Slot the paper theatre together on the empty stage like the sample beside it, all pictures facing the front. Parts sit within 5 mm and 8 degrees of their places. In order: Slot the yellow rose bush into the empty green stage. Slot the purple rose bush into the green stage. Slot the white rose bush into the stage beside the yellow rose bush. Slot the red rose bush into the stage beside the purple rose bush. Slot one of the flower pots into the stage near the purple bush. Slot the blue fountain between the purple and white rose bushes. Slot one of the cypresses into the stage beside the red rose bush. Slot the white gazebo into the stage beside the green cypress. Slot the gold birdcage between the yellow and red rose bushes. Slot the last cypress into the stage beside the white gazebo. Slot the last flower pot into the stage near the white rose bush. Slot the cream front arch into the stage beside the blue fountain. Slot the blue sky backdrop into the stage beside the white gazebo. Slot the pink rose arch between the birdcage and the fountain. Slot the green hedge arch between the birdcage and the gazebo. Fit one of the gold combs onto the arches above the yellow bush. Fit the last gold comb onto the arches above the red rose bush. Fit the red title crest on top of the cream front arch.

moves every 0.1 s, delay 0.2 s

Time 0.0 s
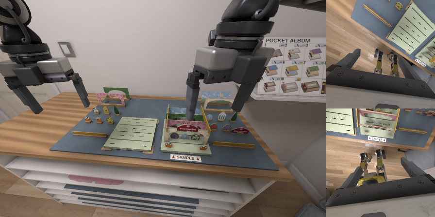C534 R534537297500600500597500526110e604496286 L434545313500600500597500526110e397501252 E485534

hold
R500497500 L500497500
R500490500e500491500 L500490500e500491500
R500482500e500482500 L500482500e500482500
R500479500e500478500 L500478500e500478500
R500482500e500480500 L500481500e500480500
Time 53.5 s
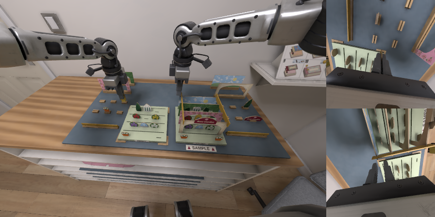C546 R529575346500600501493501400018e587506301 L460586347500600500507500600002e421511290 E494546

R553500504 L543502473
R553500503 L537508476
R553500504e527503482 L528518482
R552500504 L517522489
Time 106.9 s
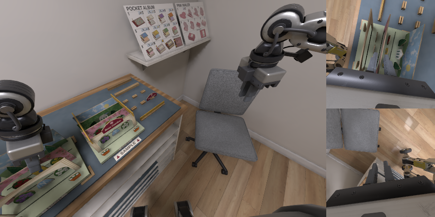C546 R580565324516599501509500400018e623517274 L413583273471591469427500569018e378520240 E494546

L456499530
L454500529
L452500526
L451500523
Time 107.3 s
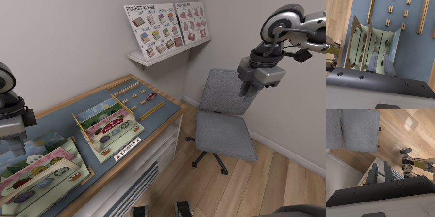C546 R580565324516599501509500400018e623517274 L401577282472591469427500568018e377520238 E494546

L449500520
L448499517e501498503
L447499512e501497502
L446500509e501498503
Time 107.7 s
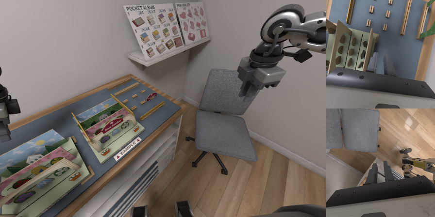C546 R580565324516599501509500400018e623517274 L377577292472591469427501568018e378520240 E494546

L446500505e501500505
L446500501e501501505
L446500497e501503505
L446499494
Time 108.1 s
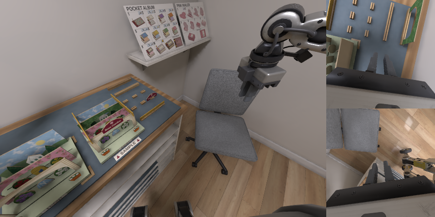C546 R580565324516599502509500400018e623517274 L357576295472591469427501568018e378520241 E494546

L446500490
L447500488
L451500486
L459500487
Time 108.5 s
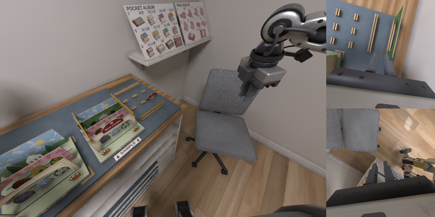C546 R580565324516599501509500400018e623517274 L333576293472591469427501568018e379521244 E494546

L475505492
L490510498
L498508500
hold
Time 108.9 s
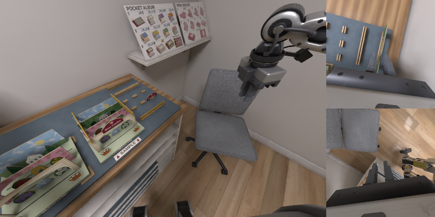C546 R580565324516599501509500400018e623517274 L317577287472591469427500568018e381522251 E494546

hold
hold
L500505501
L499511501
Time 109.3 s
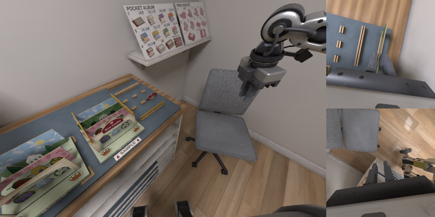C546 R580565324516599501509500400018e623517274 L316579287471591469427500569018e380523251 E494546

L499518500
L500523500
L500520500
L500513501
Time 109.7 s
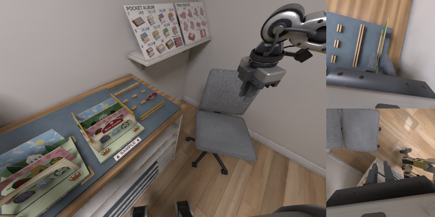C546 R580565324516599501509500400018e623517274 L316584287471591469427500569018e381526252 E494546

L500506500
hold
hold
L500500500500500500482
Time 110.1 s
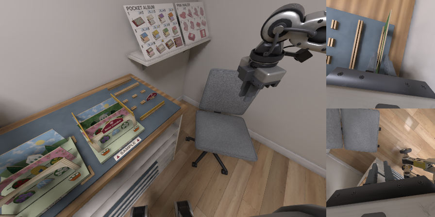C546 R580565324516599501509500400018e623517274 L316589288471591469427500569018e381528252 E494546

hold
hold
hold
L500499500
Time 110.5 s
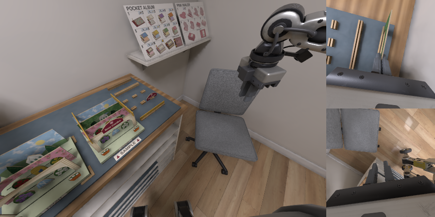C546 R580565324516599501509500400018e623517274 L316589288471591469427500569002e381528252 E494546

L500493500
L500485500
L501471500
L504459501
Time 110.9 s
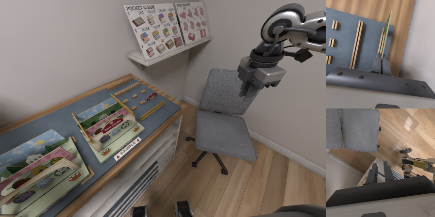C546 R580565324516599501509500400018e623517274 L316587287471591469427500569002e381527252 E494546

L516456504
L529459506500500499500
L541468507
L548477508
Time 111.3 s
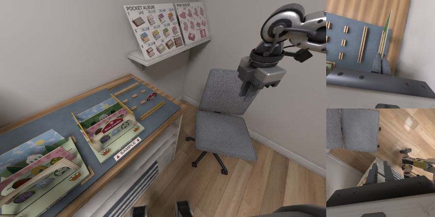C546 R580565324516599501509500400018e623517274 L323568289471591470427500569002e379519246 E494546

L553484507501500499500e497495482
L555488504e497497486
L556492501
L557495500
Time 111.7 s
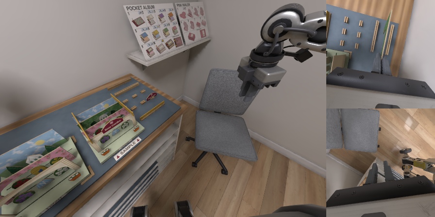C546 R580565324516599501509500400018e623517274 L342561292471591471428499569002e378518240 E494546

L557497497500499498500e500496495
L557498494e501491494
L557499491501500498500e501491495
L556501489e501491496
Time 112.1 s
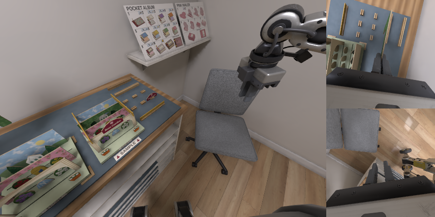C546 R580565324516599501509500400018e623517274 L366558291472592472427499569002e377518236 E494546

L555506487e501494500
L553513485500499498500e501497502
L547525485
L539535487
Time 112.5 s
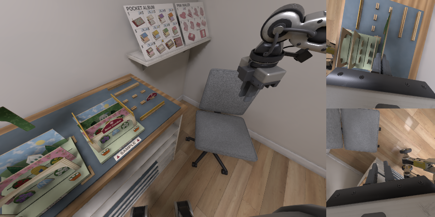C546 R580565324516599501509500400018e623517274 L392560285473592473428499569002e378514234 E494546

L526543490500500498500e498513505
L514544494e498517505
L506534497e498515503
L502521500e499507502
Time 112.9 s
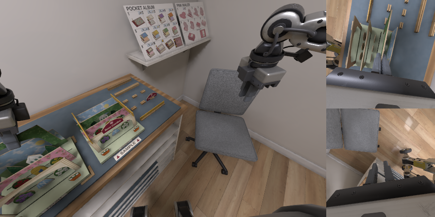C546 R580565324516599501509500400018e623517274 L403574281474593473428499569002e378516236 E494546

L500510500
L500503500
hold
hold
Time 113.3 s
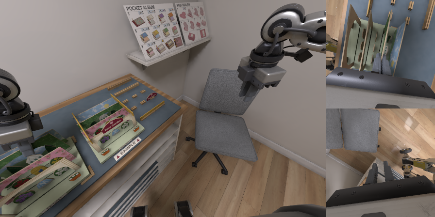C546 R580565324516599501509500400018e623517274 L404582281474593473428500569002e377520237 E494546

L501502500
L501504500
L501506500
L500507500
L498506499
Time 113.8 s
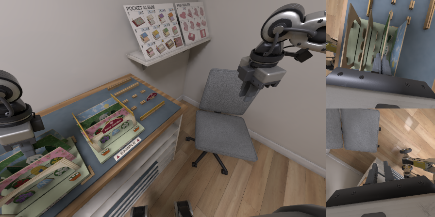C546 R580565324516599501509500400018e623517274 L405584281474593473428500569002e377520238 E494546

L497504498e498508495
L497504498
L499506499499500501500
L501506502498500502500
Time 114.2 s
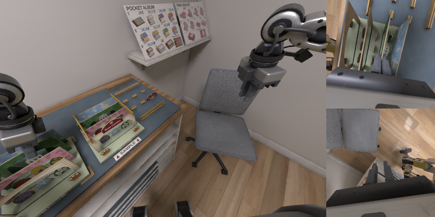C546 R580565324516599501509500400018e623517274 L404585280474593473428500569002e377521237 E494546

L503507502497500503500
L502507501497500502500
L500506500
hold
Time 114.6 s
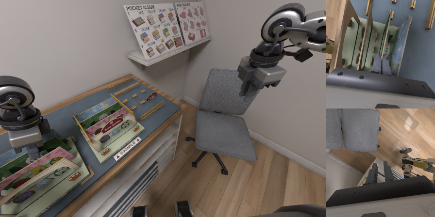C546 R580564324516599501509500400018e623517274 L404588281471591470427500569002e378521241 E494546

hold
L500504500
hold
L500504500500500500516
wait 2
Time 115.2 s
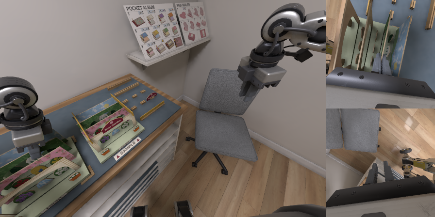C546 R580564324516599502509500400018e623517274 L404588281471591469427500569002e378521243 E494546

hold
L500498500
L500494500501502499500
L501488501501504498500
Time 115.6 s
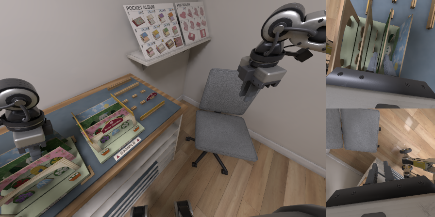C546 R580564324516599501509500400018e623517274 L404589281471590469427500569018e378521243 E494546

L503479502502507496500
L506473504503510495500
L510471505503513494500
L513473508503515493500
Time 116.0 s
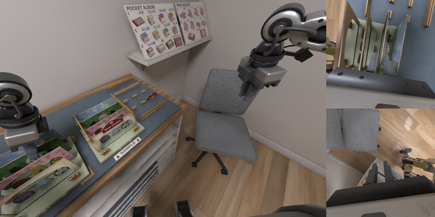C546 R580564324516599501509500400018e623517274 L405584281472592473432501573018e378521240 E494546

L516477511503516492500
L518480513504515492500
L518484517504515492500
L517487521503515492500
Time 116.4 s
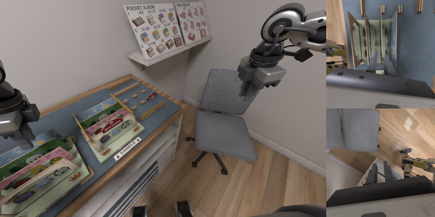C546 R580564324516599501509500400018e623517274 L412571286478596484452503588018e378518239 E494546

L513490526503515492500e505488512
L508493529504515493500
L502495531504514493500
L497497531503512494500
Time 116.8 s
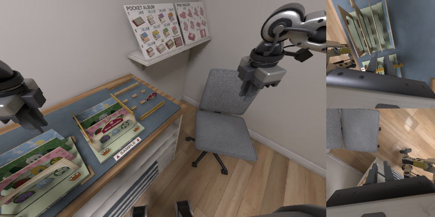C546 R580564324516599501509500400018e623517274 L418566294486599492471503596018e379515242 E494546

L494498524502509496500
L495499516502505498500
L497499508
hold
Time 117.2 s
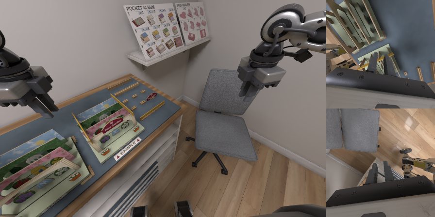C546 R580565324516599501509500400018e623517273 L417565307494600499489501599018e381513247 E494546

L499501500500500500500
hold
hold
B500500501
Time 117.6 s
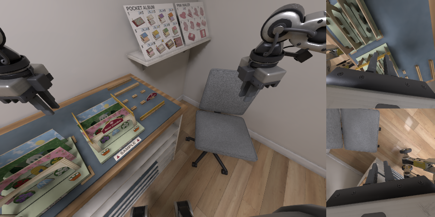C546 R580565324516599501509500400018e623517274 L416565308494600500490500600018e381513247 E494546

B500500507
B500500517
B500500529
R499500500 L500500499 B500500541
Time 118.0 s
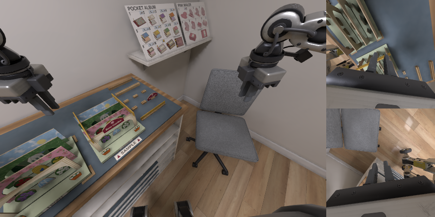C546 R580565324516599501509500400018e624517273 L416565308494600500490500599018e381513248 E494546

R499500501 B500500552
L499500499 B500500560
R499500500 B500500567
R499500500 B500500572
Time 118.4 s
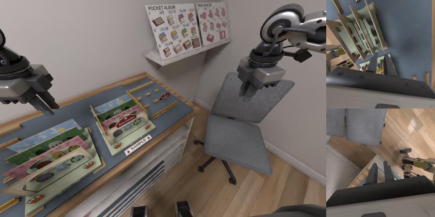C546 R580565324516599501509500400018e624517271 L416565308494600500490500599018e381514250 E494546

B500500576
B500500577
B500500576
B500500572
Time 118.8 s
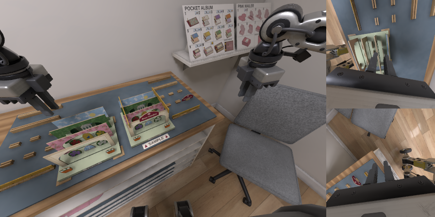C546 R580565324516599501509500400018e625517271 L416565308495600500490500599018e382514250 E494546

B500500567
B500500561
B500500552
B500500542
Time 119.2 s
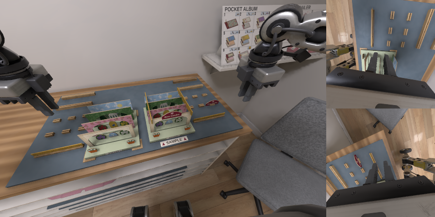C546 R580565324516599501509500400018e624517271 L416565308495600500490500600018e381514250 E494546

R501500499 B500500531
L501499501 B500500519
hold
R501500500 L501500501
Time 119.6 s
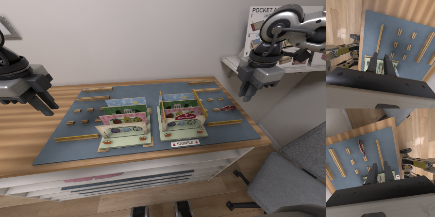C546 R580565324516599501509500400018e623517274 L416565308495600500490500600018e381514247 E494546

hold
hold
hold
R500505501 L499505499
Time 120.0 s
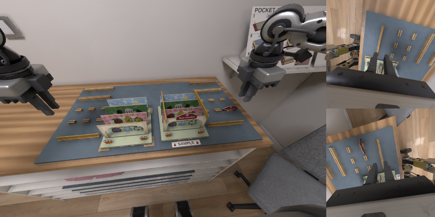C546 R580565324516599501509500400018e623517274 L416565308494600500490500599018e381513247 E494546

R500512502 L498512498
R500524502 L498525498
R499536501 L498536499
R499545501500499500500 L499544499
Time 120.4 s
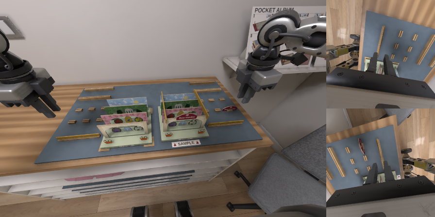C546 R580568324516599502509500400018e623517274 L416568308494600500490500599018e381514247 E494546

R500548501 L499548499500499500500
R500546500 L500546500
R500540500 L500541500e501506506
R500528500e498505504 L500529500
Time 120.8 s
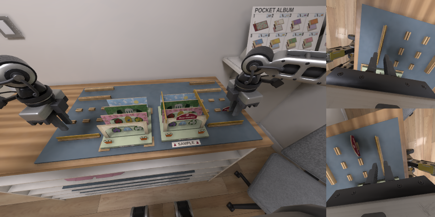C546 R580588325516599501510500401018e623523275 L415588307494600499489500599018e380520248 E494546

R500517500 L500516500
R500508499 L500507500
L500503500
hold
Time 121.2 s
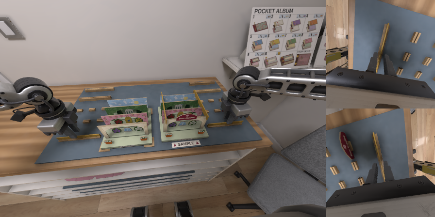C546 R580600325516599501510500401018e623527277 L415600307494600499489500599018e380522250 E494546

hold
R500502501
R500505501
R500510500
R500513500
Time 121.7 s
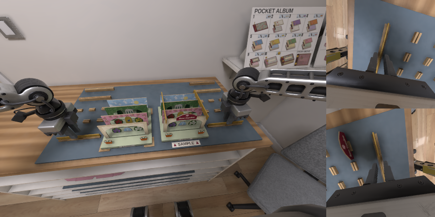C546 R580600325516599502510500401018e623527277 L415600307494600499489500599018e380523250 E494546

R501511500
R501507500
R500504500
hold
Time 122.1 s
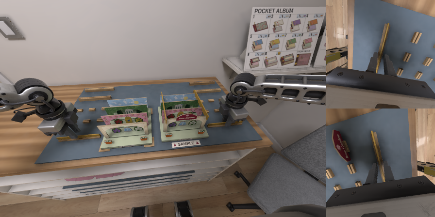C546 R580605325516599501510500401018e622529278 L415600307494600499489500599018e380522250 E494546

hold
R500499500500499500482
hold
hold
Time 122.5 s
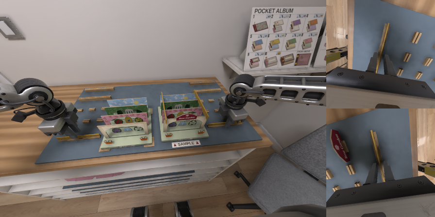C546 R580605325516599502510500401018e622529278 L415600307494600499489500599018e380522250 E494546

hold
R500499500
R500494500
R500485500
R499471500500496500500
